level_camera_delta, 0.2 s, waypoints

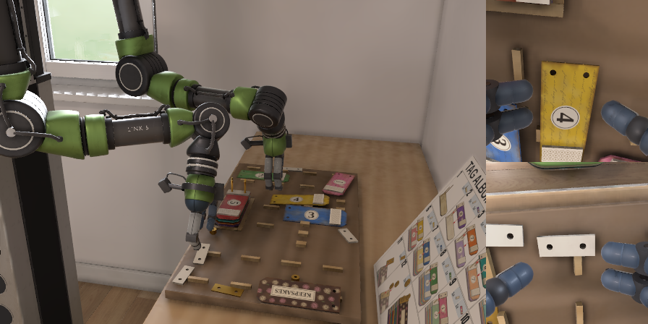R -80 514 866, -2 99 12, 17 -12 98, 50, tips 0 -34 131, 12 33 132, -12 33 133. L 94 515 1141, 9 100 -1, 21 -1 98, 50, tips 0 34 131, 12 -33 133, -12 -33 133. Base. Camera 583, 0 37 93, 100 -1 0

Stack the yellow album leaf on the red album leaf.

R500500500499499500501t500500500i500500500m500500500 L510519497500501500499t500500500i500500500m500500500 B500501501
